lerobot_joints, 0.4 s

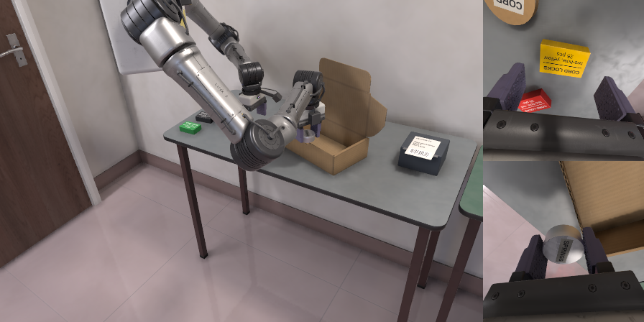R joints 34 26 -60 104 43 -98 -51, 428 -106 123, -1 0 -100, 93 36 -1, 49. L joints 31 40 -81 122 36 -88 39, 278 136 78, 0 0 -100, -65 -76 0, 94. Torso joints 431. Camera 197 -1150 753, 1 83 -56, 99 -7 -9
{"right_j1.pos": 34.4, "right_j2.pos": 26.5, "right_j3.pos": -59.8, "right_j4.pos": 104.0, "right_j5.pos": 43.3, "right_j6.pos": -98.4, "right_j7.pos": -50.9, "right_grip.pos": 52, "left_j1.pos": 30.7, "left_j2.pos": 40.0, "left_j3.pos": -80.6, "left_j4.pos": 122.5, "left_j5.pos": 36.5, "left_j6.pos": -88.1, "left_j7.pos": 38.7, "left_grip.pos": 100, "t1.pos": 431.1}

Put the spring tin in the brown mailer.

{"right_j1.pos": 43.1, "right_j2.pos": 19.6, "right_j3.pos": -61.2, "right_j4.pos": 85.4, "right_j5.pos": 46.0, "right_j6.pos": -93.3, "right_j7.pos": -66.6, "right_grip.pos": 47, "left_j1.pos": 30.7, "left_j2.pos": 40.0, "left_j3.pos": -80.6, "left_j4.pos": 122.5, "left_j5.pos": 36.5, "left_j6.pos": -88.1, "left_j7.pos": 38.8, "left_grip.pos": 100, "t1.pos": 431.1}
